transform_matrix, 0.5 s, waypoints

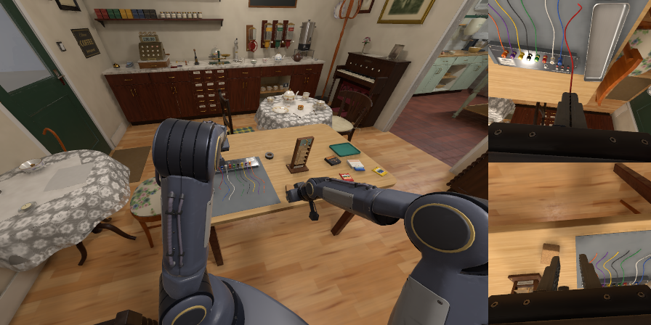R 545 61 858, 37 34 -87, -67 74 1, 29. L 526 453 976, 40 40 -82, -71 71 0, 0. Camera 47 41 1457, 66 36 -66, 47 -88 0
right matrix: -0.645 -0.670 0.368 0.545 -0.578 0.743 0.338 0.061 -0.500 0.006 -0.866 0.858; gripper: 0.029
left matrix: -0.581 -0.708 0.400 0.526 -0.583 0.706 0.402 0.453 -0.568 0.000 -0.823 0.976; gripper: 0.000

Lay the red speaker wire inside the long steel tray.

left matrix: -0.535 -0.761 0.367 0.485 -0.623 0.648 0.438 0.519 -0.572 0.006 -0.821 0.983; gripper: 0.002
